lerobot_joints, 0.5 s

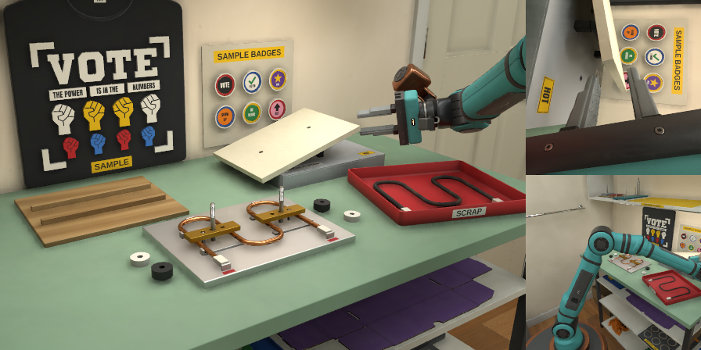R joints 36 21 95 84 76 -36, 847 -305 108, 71 67 -19, 0 28 96, 32. Camera -69 590 432, 78 -53 -34, -56 -83 2
{"j1.pos": 36.0, "j2.pos": 21.5, "j3.pos": 94.6, "j4.pos": 84.5, "j5.pos": 75.7, "j6.pos": -36.3, "grip.pos": 29}

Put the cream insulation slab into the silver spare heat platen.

{"j1.pos": 33.8, "j2.pos": 22.2, "j3.pos": 94.2, "j4.pos": 85.5, "j5.pos": 73.7, "j6.pos": -36.4, "grip.pos": 29}
